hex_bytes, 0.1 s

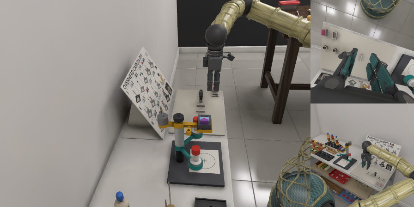R 216 592 1020, -1 100 0, -16 -1 -99, 36. Camera 1529, -4 55 83, 100 8 0

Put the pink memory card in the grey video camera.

8206E485E80280680EAD1
